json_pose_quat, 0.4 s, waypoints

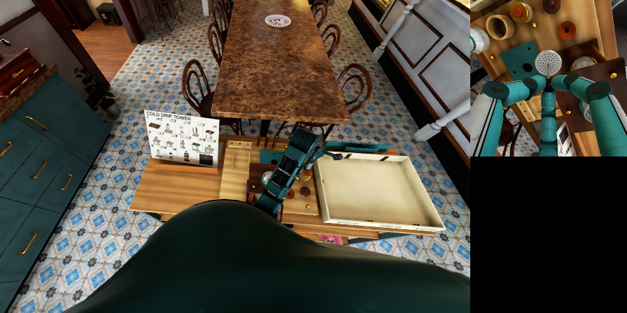R 389 -346 325, 9 -11 -99, -38 92 -13, 8, tips 0 -13 152, 11 6 152, -10 6 152. Base. Head -11 59. Camera 97 -13 935, 51 -10 -85, -19 -98 0
{"arm": {"position": [0.389, -0.346, 0.325], "rotation": [0.034, -0.197, 0.978, -0.062], "gripper": 0.008, "thumb": [0.000, -0.013, 0.152], "index": [0.011, 0.006, 0.152], "middle": [-0.010, 0.006, 0.152]}, "base": [0.000, 0.000, 0.000], "head": [-0.191, 1.024]}

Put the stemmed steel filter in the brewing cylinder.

{"arm": {"position": [0.366, -0.268, 0.374], "rotation": [0.014, -0.241, 0.970, -0.029], "gripper": 0.000, "thumb": [0.000, 0.001, 0.145], "index": [-0.007, -0.004, 0.141], "middle": [0.007, -0.004, 0.140]}}
